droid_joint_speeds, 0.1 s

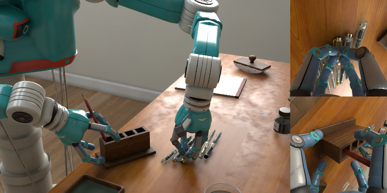R joints 66 0 -65 63 87 -49 3, 401 217 53, -14 72 -68, 60 61 52, 72, tips 0 -43 123, 43 0 123, 0 43 123, -43 0 123. L joints 44 66 -48 87 -96 85 -62, 453 411 22, -10 -10 -99, 4 -99 10, 9, tips 0 11 123, 11 0 123, 0 -12 124, -11 0 123. Torso joints 392. Camera 1190 103 555, -87 24 -44, 28 96 -2

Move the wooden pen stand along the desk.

[-0.01, -0.20, 0.01, -0.30, 0.02, 0.04, -0.17, 0.43, 0.000, 0.000, 0.000, 0.000, 0.000, 0.000, 0.000, 0.000, 0.000, 0.000, 0.000, 0.000, -0.03, 0.03, 0.00, 0.09, -0.07, -0.06, 0.06, 0.79, 0.000, 0.030, 0.000, 0.030, 0.000, 0.000, 0.000, -0.040, 0.000, -0.050, 0.000, 0.000, 0.000]
